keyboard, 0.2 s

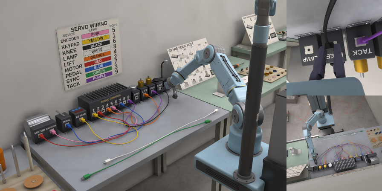R 107 851 1959, -48 68 56, -75 1 -66, 16. Base. Camera 1705, -1 41 91, 100 3 0

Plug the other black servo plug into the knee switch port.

> a5 w5 x16
